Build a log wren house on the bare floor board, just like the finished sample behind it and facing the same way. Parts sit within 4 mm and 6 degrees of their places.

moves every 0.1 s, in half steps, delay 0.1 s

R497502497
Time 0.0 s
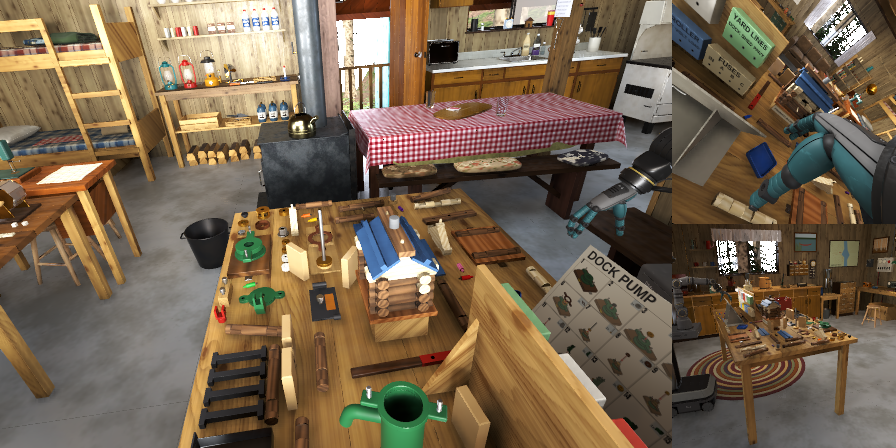C530 R635614430500600500400500505081t513490603i518589604m503590605e736566446

R497498497
R497486497e519484503
R497468497e519466503
R497448497e519450505
R497436497e519444505
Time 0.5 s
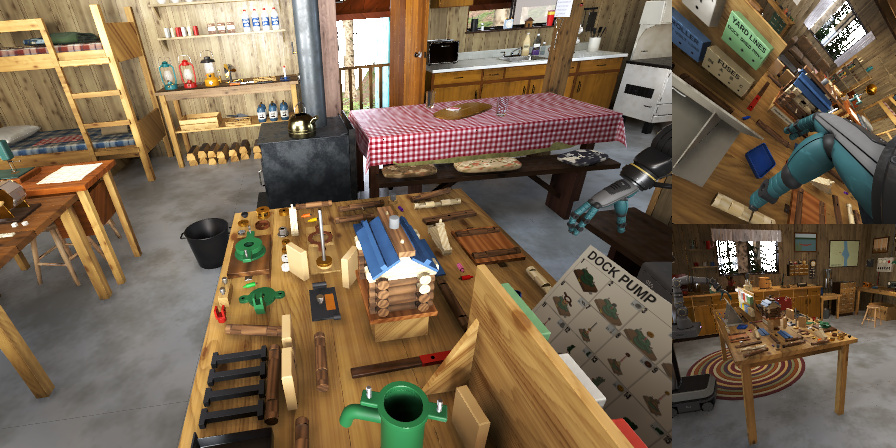C530 R635610430500600500400500505081t513490603i518589604m503590605e736562446

R497436497e519444505
R497442499e519444503
R497446497e519444503
R497448497e519444503
R497450497e519444505
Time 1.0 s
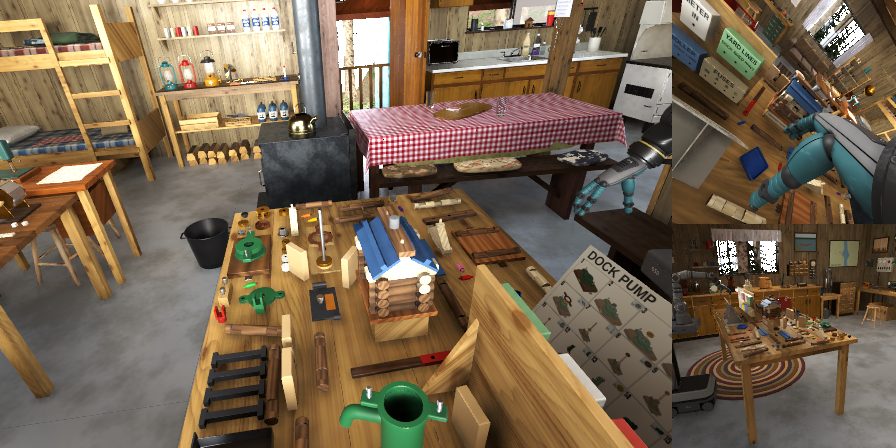C530 R635597430500600500400500505081t513490603i518589604m503590605e736551446

R497460497e519444505
R497476497
hold
R497498497
hold
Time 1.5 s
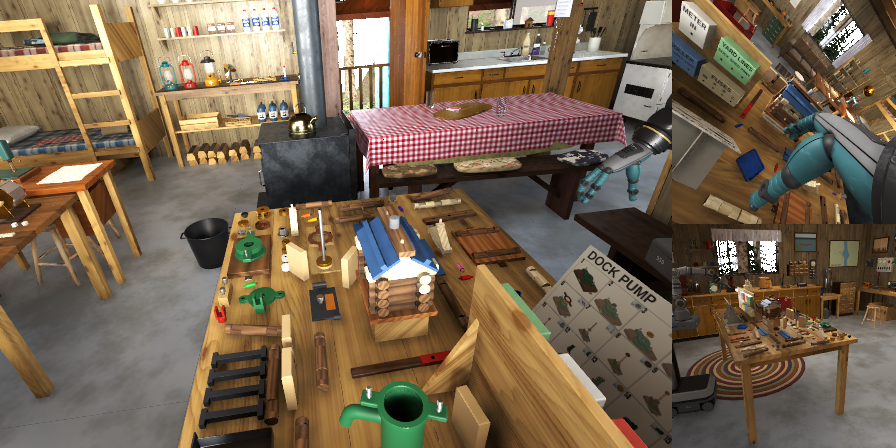C530 R635592430500600500400500505081t513490603i518589604m503590605e735544446

hold
R488514514t500505501i500495501m500494500
R478530531t500511501i500489501m500489500
R466552553t500511501i500488501m500488500
R458566570t500512500i500489500m500488500
R450582588t500511500i500489500m500488500
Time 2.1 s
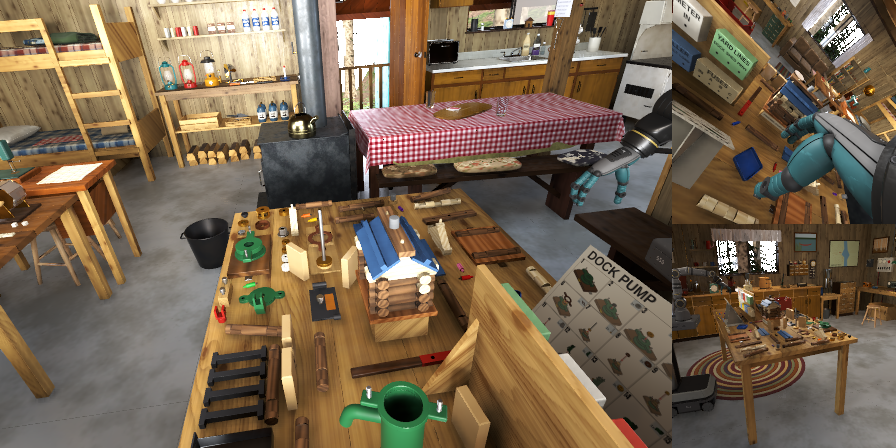C530 R630600438500600500400500505059t513503605i518575606m503575605e732544446

R445592601t500505500i500499500m500496500
R443604613t500510500i500494500m500496500
R446610620t500502500i500499500m500498500
R461616623t500504500i500496500m500495500
R477620625503502501500t500504500i500497500m500498500
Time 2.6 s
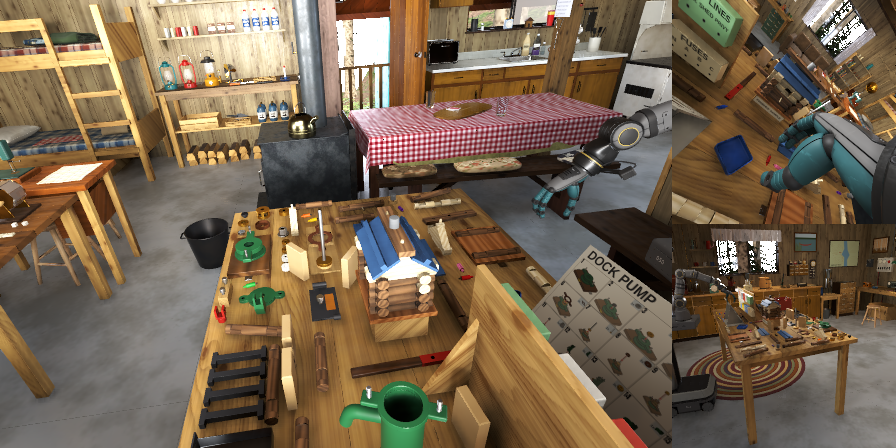C530 R621620461500600499400500504045t513511605i518569606m503568605e719546447

R497624623t501519497i500488499m500494499
R514622620t500502500i500498500m500499500
R522616610t500496500
R527604599500502500500
R524590583
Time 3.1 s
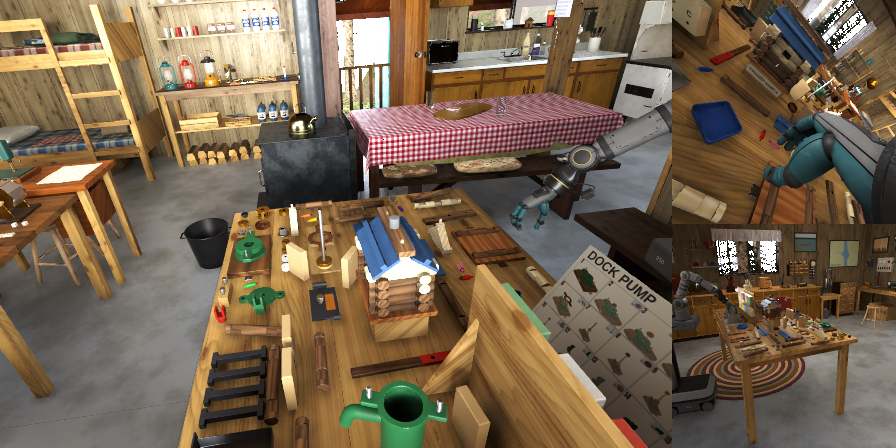C530 R625643483500600500400500506040t513513604i518566606m503566605e708551456

R520572568
R512548543
R506526524
hold
hold
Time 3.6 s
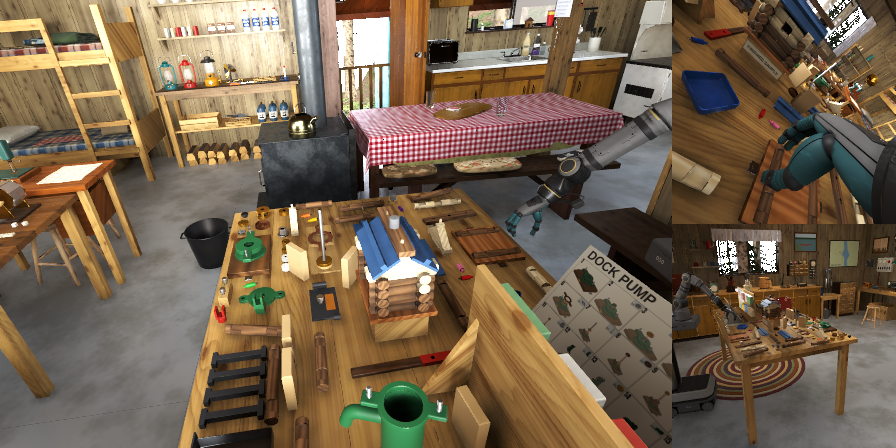C530 R627650491500600500400500506041t513512604i518566606m503567605e705554464

hold
hold
hold
R495500498
R492502497
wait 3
